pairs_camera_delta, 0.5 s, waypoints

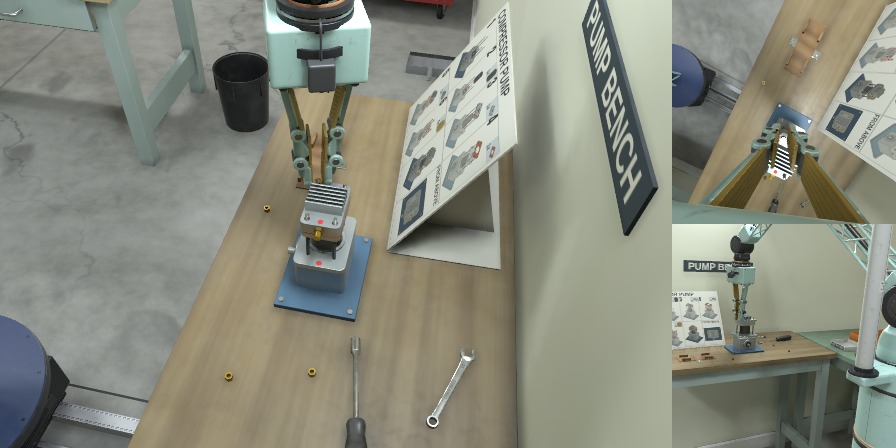R -28 -83 806, -2 68 73, 99 -10 11, 15. Base. Camera 725, 2 -68 -74

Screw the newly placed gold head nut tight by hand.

position x=+2 y=+0 z=-1 rotation rx=+0.0 ry=+3.4 rz=+3.9 grip=-6
